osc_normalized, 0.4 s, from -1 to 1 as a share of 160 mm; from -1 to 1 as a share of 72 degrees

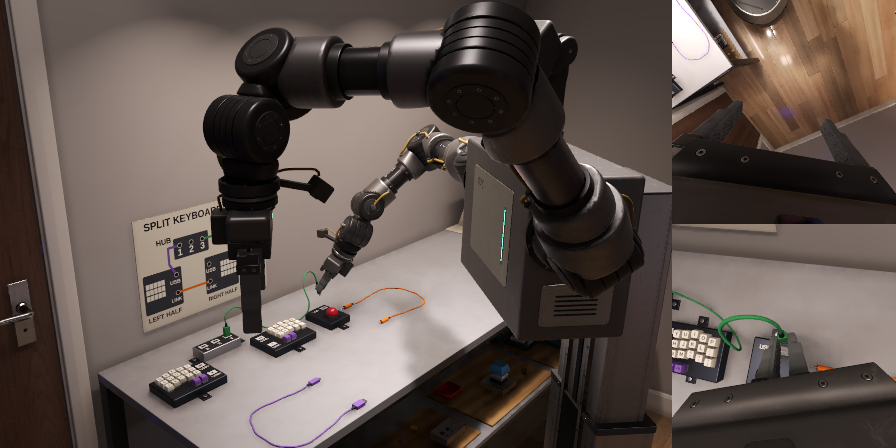R 405 -637 86, 46 -22 -86, -43 -90 1, 12. L 534 348 494, 0 0 -100, 0 100 0, 110. Base. Camera 487 1058 816, -7 -95 -30, -100 7 0

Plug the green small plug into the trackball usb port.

[-0.034, 0.094, -0.086, -0.082, -0.110, -0.218, 1.00, 0.000, 0.000, 0.000, 0.000, 0.000, 0.000, -1.00, 0.000, 0.000, 0.000]
